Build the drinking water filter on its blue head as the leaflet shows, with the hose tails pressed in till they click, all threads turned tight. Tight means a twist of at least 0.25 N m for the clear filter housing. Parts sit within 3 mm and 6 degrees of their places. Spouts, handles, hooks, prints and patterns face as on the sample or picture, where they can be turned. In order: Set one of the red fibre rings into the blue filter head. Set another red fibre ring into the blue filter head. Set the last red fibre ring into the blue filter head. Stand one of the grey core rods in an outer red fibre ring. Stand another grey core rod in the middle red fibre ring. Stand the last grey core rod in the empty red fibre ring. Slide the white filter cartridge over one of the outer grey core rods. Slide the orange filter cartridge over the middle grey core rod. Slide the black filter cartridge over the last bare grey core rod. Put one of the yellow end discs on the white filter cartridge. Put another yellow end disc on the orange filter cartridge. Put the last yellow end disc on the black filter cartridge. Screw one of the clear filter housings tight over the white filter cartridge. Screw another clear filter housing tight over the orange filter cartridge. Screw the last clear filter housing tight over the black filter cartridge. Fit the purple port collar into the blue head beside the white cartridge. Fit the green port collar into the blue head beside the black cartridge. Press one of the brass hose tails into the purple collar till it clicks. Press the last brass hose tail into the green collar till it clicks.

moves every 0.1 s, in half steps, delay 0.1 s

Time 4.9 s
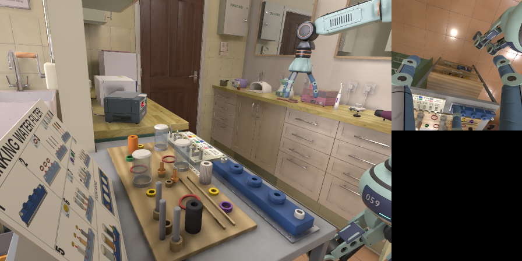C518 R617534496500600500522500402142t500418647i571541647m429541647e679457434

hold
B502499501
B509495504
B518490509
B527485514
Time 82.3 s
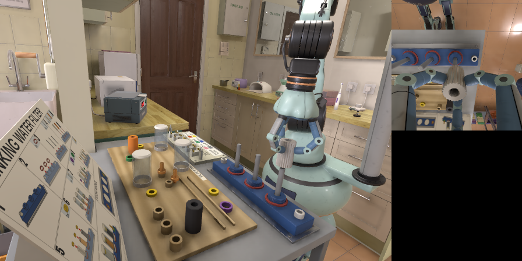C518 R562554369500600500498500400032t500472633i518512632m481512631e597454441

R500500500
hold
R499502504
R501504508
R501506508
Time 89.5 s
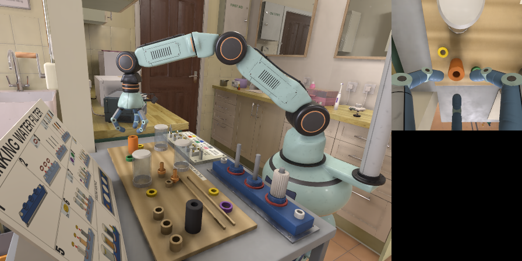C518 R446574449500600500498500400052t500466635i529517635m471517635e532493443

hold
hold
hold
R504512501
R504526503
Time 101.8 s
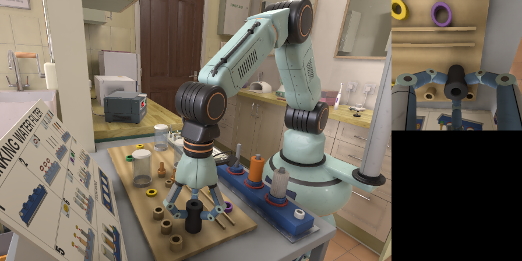C518 R507586349500600500498500400033t500474632i521512632m479512633e561478402

R500460500i491496495m509495495
R503434505
R507416511
R513410524
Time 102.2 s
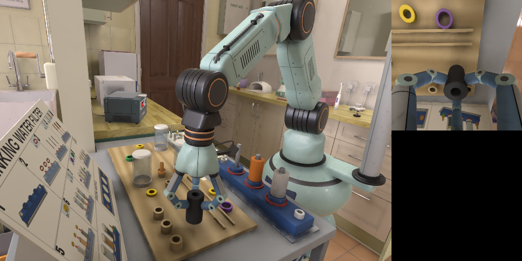C518 R508578349500600500498500400032t500474632i521511632m480511632e563475405

R521414537
R531426553
R537438566
R542454574
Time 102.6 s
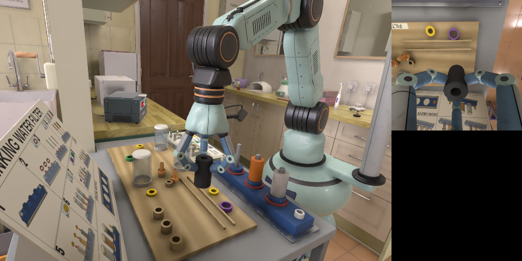C518 R512559357500600500498500400032t500474632i521511632m480511632e572466414

R547468581
R551484586
R551494588
R549498585
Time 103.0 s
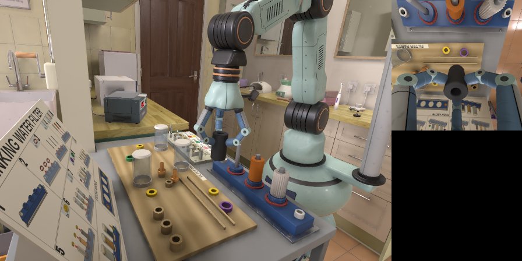C518 R521552372499600500498500400032t500474632i521511632m480511632e585458428

R549500583
R549502585
R547502583
R543504572
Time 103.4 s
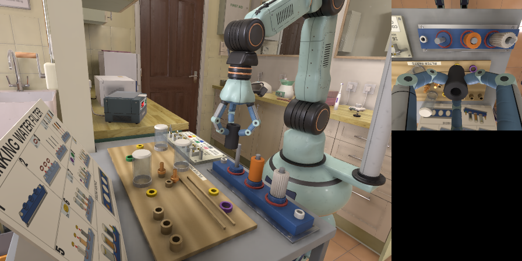C518 R533551393499600500498500400032t500474632i521511632m480511632e600454439

R536506561
R525510542
R515512524
R507508511
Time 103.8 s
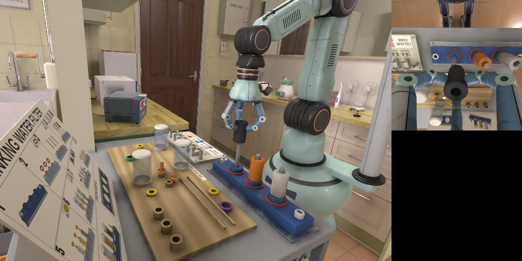C518 R541553407499600500498500400032t500474632i521511632m480511632e611454445

hold
hold
R500500500500502500500
hold
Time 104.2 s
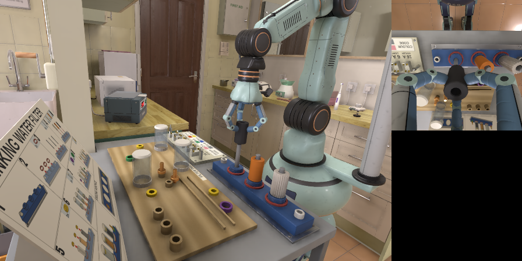C518 R542554408500600500498500400032t500474632i521511632m480511632e612454445

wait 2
R500500502
R500502502
R500506502
R500508502502500498500
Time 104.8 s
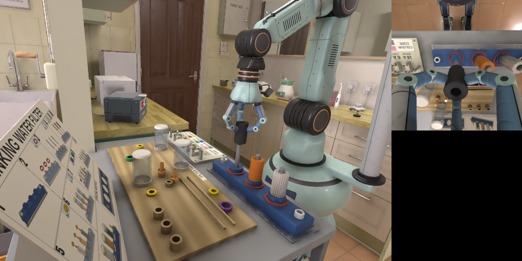C518 R542554409500600500497500400032t500474632i521511632m480511632e612454445

R500508500
R498510498m508494495
R500512500502500498500
R500512500
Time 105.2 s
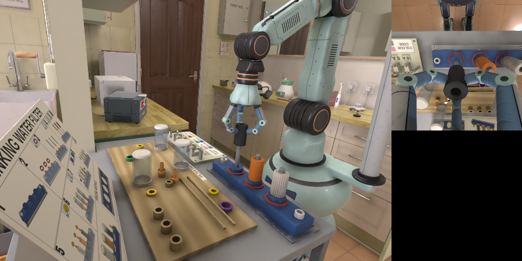C518 R541556409501600501497501400032t500474632i521511632m480511632e610454444

R500510500
R500508500
R500506500
R500502500
